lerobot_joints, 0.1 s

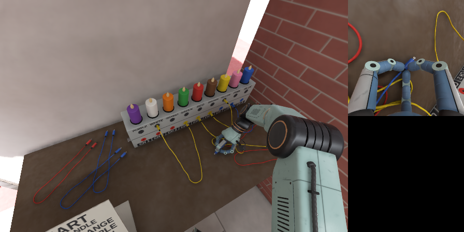R joints -14 59 69 20 76 -93, 446 212 7, -55 23 -81, -4 95 30, 9, tips 0 -12 133, 11 7 133, -11 7 133. Torso joints 270. Base. Head 30 51. Camera 38 248 714, 54 32 -78, 51 -86 0
{"j1.pos": -14.1, "j2.pos": 58.7, "j3.pos": 68.6, "j4.pos": 19.6, "j5.pos": 75.7, "j6.pos": -93.4, "grip.pos": 7, "thumb_x.pos": 0.0, "thumb_y.pos": -12.4, "thumb_z.pos": 132.8, "index_x.pos": 11.1, "index_y.pos": 6.7, "index_z.pos": 133.4, "middle_x.pos": -10.7, "middle_y.pos": 6.9, "middle_z.pos": 133.0, "t1.pos": 270.4, "forward.pos": 0.0, "left.pos": 0.0, "turn_left.pos": 0.0, "pan.pos": 30.4, "tilt.pos": 51.0}

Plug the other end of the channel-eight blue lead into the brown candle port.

{"j1.pos": -14.1, "j2.pos": 59.2, "j3.pos": 68.3, "j4.pos": 19.8, "j5.pos": 75.9, "j6.pos": -93.6, "grip.pos": 0, "thumb_x.pos": 0.0, "thumb_y.pos": -10.9, "thumb_z.pos": 131.3, "index_x.pos": 7.6, "index_y.pos": 4.1, "index_z.pos": 130.4, "middle_x.pos": -8.2, "middle_y.pos": 4.4, "middle_z.pos": 131.0, "t1.pos": 270.2, "forward.pos": 0.0, "left.pos": 0.0, "turn_left.pos": 0.0, "pan.pos": 30.4, "tilt.pos": 51.0}
